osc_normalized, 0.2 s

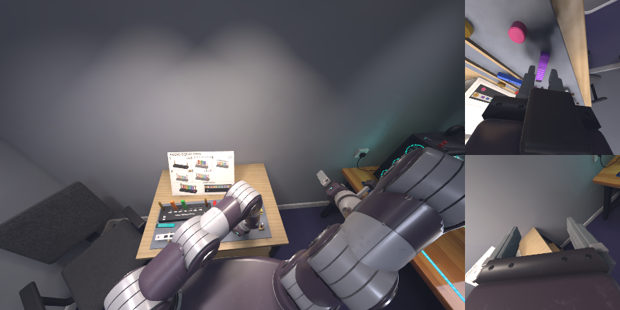R 373 -451 407, 87 -28 -41, -44 -80 -40, 94. L 354 -56 52, 22 30 -93, -79 62 1, 31. Base. Camera 23 -11 933, 72 -6 -70, -9 -100 0

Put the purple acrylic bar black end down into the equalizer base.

[0.000, 0.000, 0.000, 0.000, 0.000, 0.000, -1.00, 0.025, 0.026, -0.098, 0.000, 0.000, 0.000, 0.35, 0.000, 0.000, 0.000]
